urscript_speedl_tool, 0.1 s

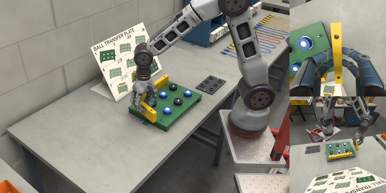R 1 778 1011, 0 100 -1, -81 0 -59, 13, tips 19 -15 146, 18 14 146, -18 15 146, -18 -14 146. Base. Camera 892, 1 58 81, 100 -1 0

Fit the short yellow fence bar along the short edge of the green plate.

speedl(in_tool([0.001, -0.120, 0.015, -0.01, 0.00, -0.64]), a=5)
rq_move(255)
set_thumb([0.000, 0.000, 0.000])
set_index([0.000, 0.000, 0.000])
set_middle([0.000, 0.000, 0.000])
set_ring([0.000, 0.000, 0.000])
set_base([0.000, 0.000, 0.00])
